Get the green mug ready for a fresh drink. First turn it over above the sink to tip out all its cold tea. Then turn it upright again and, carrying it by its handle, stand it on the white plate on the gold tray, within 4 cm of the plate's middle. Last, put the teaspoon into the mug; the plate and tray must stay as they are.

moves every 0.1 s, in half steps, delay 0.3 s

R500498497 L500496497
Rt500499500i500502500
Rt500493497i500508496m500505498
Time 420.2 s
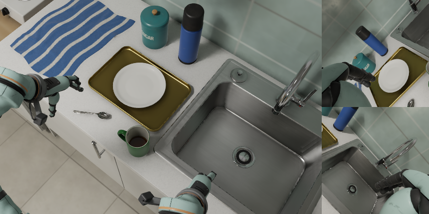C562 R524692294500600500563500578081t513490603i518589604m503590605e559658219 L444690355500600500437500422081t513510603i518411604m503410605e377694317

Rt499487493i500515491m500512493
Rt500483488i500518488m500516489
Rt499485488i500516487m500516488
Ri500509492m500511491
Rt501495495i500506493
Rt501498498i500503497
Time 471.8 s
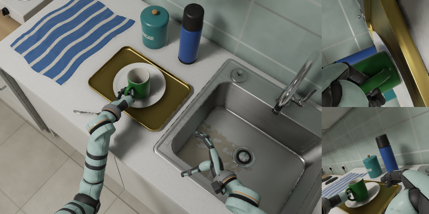C562 R526723330413538532534497594081t513476596i517603596m504603598e589712228 L473756401475543587406510468000t511454594i517462599m504457594e443788308

Lm506442511
Li493441500m506443511
Lm506442511
Lm506443511
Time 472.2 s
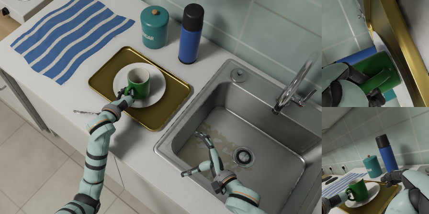C562 R526723330413538532534497594081t513476596i517603596m504603598e589712228 L473756401475543587406511468000t511454594i517462599m504457594e443788308

Lm506442511
Lm506443511
Lm506442511
hold
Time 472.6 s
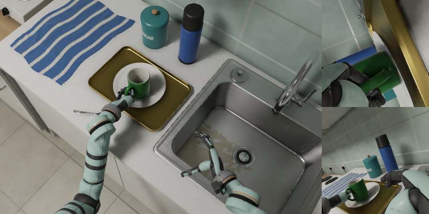C562 R526723330413538532534497594081t513476596i517603596m504603598e589712228 L473756401475543587406510468000t511454594i517462599m504457594e443788308

hold
hold
hold
hold
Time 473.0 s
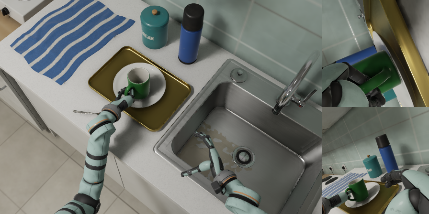C562 R526723330413538532534497594081t513476596i517603596m504603598e589712228 L473756401475543587406510468000t511454594i517462599m504457594e443788308

hold
Li494441500
hold
hold
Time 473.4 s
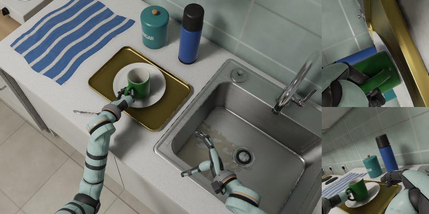C562 R526723330413538532534497594081t513476596i517603596m504603598e589712228 L473756401475543587406510468000t511454594i517462599m504457594e443788308

hold
hold
hold
hold
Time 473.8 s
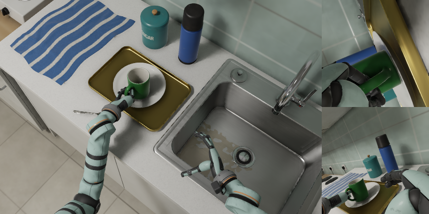C562 R526723330413538532534497594081t513476596i517603596m504603598e589712228 L473756401475543587406510468000t511454594i517462599m504457594e443788308

hold
hold
hold
hold
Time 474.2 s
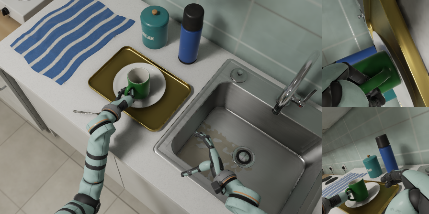C562 R526723330413538532534497594081t513476596i517603596m504603598e589712228 L473756401475543587406510468000t511454594i517462599m504457594e443788308

hold
hold
hold
hold
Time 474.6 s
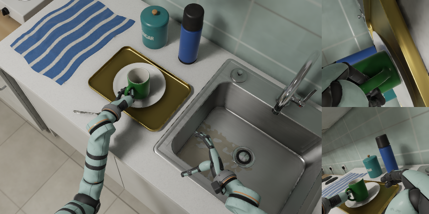C562 R526723330413538532534497594081t513476596i517603596m504603598e589712228 L473756401475543587406510468000t511454594i517462599m504457594e443788308

hold
Lm505442511
hold
hold
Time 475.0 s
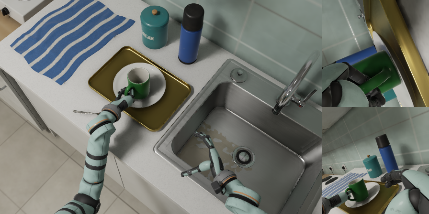C562 R526723330413538532534497594081t513476596i517603596m504603598e589712228 L473756401475543587406510468000t511454594i517462599m504457594e443788308

hold
hold
hold
hold
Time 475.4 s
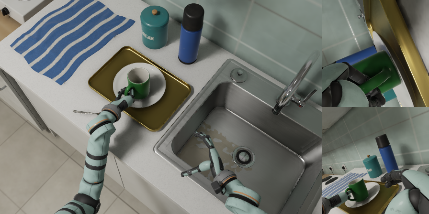C562 R526723330413538532534497594081t513476596i517603596m504603598e589712228 L473756401475543587406510468000t511454594i517462599m504457594e443788308

hold
hold
hold
hold
